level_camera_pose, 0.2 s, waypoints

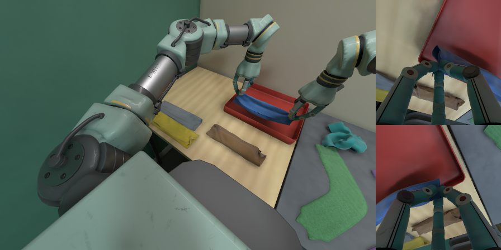R 428 366 346, 0 100 0, -21 0 -98, 2, tips 0 -11 147, 4 3 148, -9 5 147. L 251 365 510, 0 100 1, 95 0 31, 2, tips 0 10 147, 6 -4 147, -9 -3 147. Base. Camera 481, 0 77 64, 100 0 0
R607592337500600500479500402002t500500500i500500500m500500500 L563591377500600501595500531002t500500500i500500500m500500500 B500500500

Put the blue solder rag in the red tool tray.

R610594338501600500482500402007t500516491i480488485m519489488 L565594377500600500594500534002t500487493i483510488m519509488
